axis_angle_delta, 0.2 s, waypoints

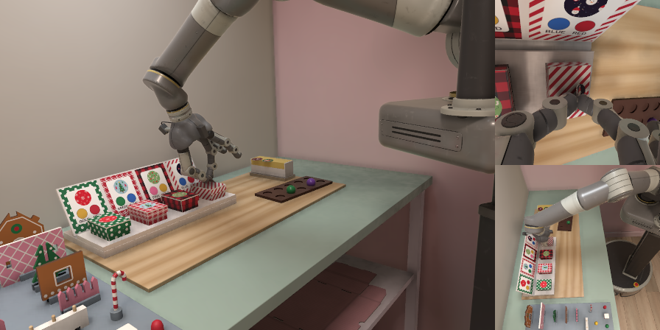R 529 434 100, 20 -33 -92, 48 -79 38, 0, tips 0 -12 176, 30 111 168, 0 8 179, -30 103 172. Base. Camera -497 637 371, 93 -29 -24, -31 -95 -5

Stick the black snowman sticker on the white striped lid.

position: 0.0 0.1 -0.5; rotation: 0.85 0.53 0.00 9.5; thumb: 0.0 0.4 -0.2; index: 0.0 0.1 -0.1; middle: 0.0 -0.8 -0.4; ring: 0.0 0.1 0.0
